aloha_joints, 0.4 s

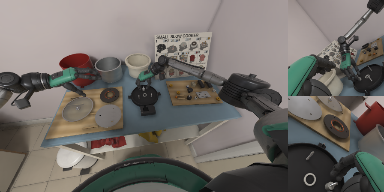R joints 67 35 -75 72 101 -57 -56, 546 -85 38, 1 3 -100, 17 98 4, 27, tips 15 26 124, 24 68 126, 6 68 125, -10 40 65, -21 39 59. L joints 14 59 -10 109 122 -55 -63, 446 178 192, 20 -55 -81, -27 76 -59, 96, tips 15 12 123, 21 -106 124, 4 -106 125, -13 -107 122, -28 -104 102. Torso joints 315. Base. Head -9 48. Camera 102 -12 514, 61 -10 -79, -16 -99 1
[0.239, 1.035, -0.183, 1.908, 2.130, -0.965, -1.105, 1.00, 0.015, 0.012, 0.123, 0.021, -0.106, 0.124, 0.004, -0.106, 0.125, -0.013, -0.107, 0.122, -0.028, -0.104, 0.102, 1.169, 0.604, -1.306, 1.255, 1.765, -0.995, -0.971, 0.28, 0.015, 0.026, 0.124, 0.024, 0.068, 0.126, 0.006, 0.068, 0.125, -0.010, 0.040, 0.065, -0.021, 0.039, 0.059, 0.315, 0.000, 0.000, 0.000, -0.158, 0.846]

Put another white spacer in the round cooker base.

[0.238, 1.035, -0.184, 1.909, 2.128, -0.964, -1.105, 1.00, 0.015, 0.012, 0.123, 0.021, -0.106, 0.124, 0.004, -0.106, 0.125, -0.013, -0.107, 0.122, -0.028, -0.104, 0.102, 1.227, 0.816, -1.310, 1.493, 1.751, -0.972, -0.766, 0.28, 0.015, 0.026, 0.124, 0.024, 0.068, 0.126, 0.006, 0.067, 0.125, -0.010, 0.040, 0.066, -0.021, 0.039, 0.060, 0.315, 0.000, 0.000, 0.000, -0.157, 0.846]
